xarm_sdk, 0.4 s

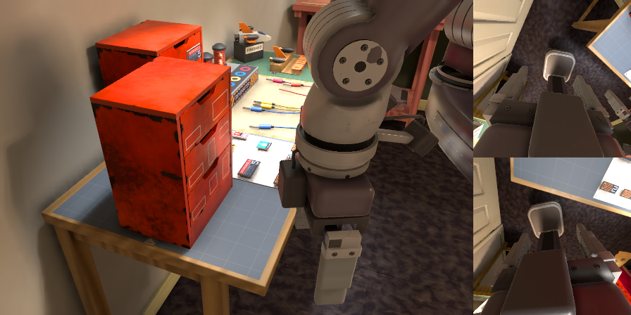R 329 -120 189, 0 0 -100, 0 -100 0, 94. L 411 157 271, 0 0 -100, 0 -100 0, 94. Base. Camera 514 440 591, -4 -83 -56, -100 6 -1
right.set_servo_cartesian([329.2, -119.8, 188.8, -180.0, 0.1, 0.0])
right.set_gripper_position(850)
left.set_servo_cartesian([411.4, 156.6, 271.0, -180.0, 0.1, 0.0])
left.set_gripper_position(850)
base.move(0.0, 0.0, 0.0)

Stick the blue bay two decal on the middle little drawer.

right.set_servo_cartesian([329.8, -124.7, 185.9, -180.0, 0.2, 1.5])
left.set_servo_cartesian([411.4, 157.3, 271.0, -180.0, 0.1, 0.0])
